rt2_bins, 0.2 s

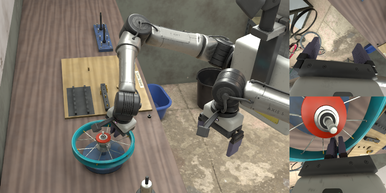R 561 -240 935, -4 -35 -94, 12 -93 35, 8. L 500 136 1140, 0 0 -100, 0 -100 0, 94. Base. Camera 1157 561 1830, -54 -60 -60, -77 64 5

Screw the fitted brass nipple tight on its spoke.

0 128 128 128 89 118 120 254 128 128 128 128 128 128 0 128 128 128
